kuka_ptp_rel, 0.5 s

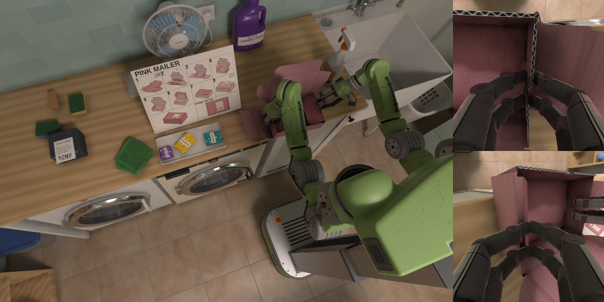R joints 6 -18 84 40 87 -128 -34, 514 -79 986, 6 64 -77, 7 76 64, 0, tips 18 -3 145, 18 6 147, -18 7 147, -18 -2 145. L joints -9 -11 76 46 45 -133 -39, 532 145 944, 10 6 -99, 9 99 7, 0, tips 18 6 147, 18 -7 146, -18 -9 146, -18 5 146. Torso joints 741. Base. Camera 64 549 2021, 34 -14 -93, -34 -94 2

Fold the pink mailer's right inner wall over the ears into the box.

R: PTP_REL {A1 -0.04, A2 0.28, A3 -0.19, A4 -0.16, A5 -0.06, A6 0.05, A7 -0.02}
R: SET_thumb({thumb_x -0.1, thumb_y -9.3, thumb_z 6.9})
R: SET_index({index_x 0.0, index_y 12.9, index_z 11.3})
R: SET_middle({middle_x 0.0, middle_y 12.9, middle_z 12.1})
R: SET_ring({ring_x 0.0, ring_y -13.1, ring_z 11.9})
L: PTP_REL {A1 -0.20, A2 -0.06, A3 -1.79, A4 0.58, A5 -1.37, A6 2.09, A7 -1.10}
L: GRIP(0.4)
